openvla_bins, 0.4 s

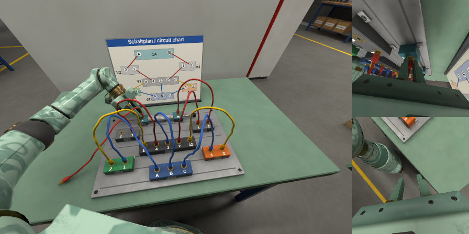R 438 139 299, -39 49 78, 36 -69 63, 34. L -168 -14 597, 60 69 40, 37 -68 63, 13. Base. Head 12 47. Camera 496, 0 -68 -74

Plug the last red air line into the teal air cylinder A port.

128 128 128 128 128 128 78 128 128 128 128 128 128 64 128 128 128 128 128
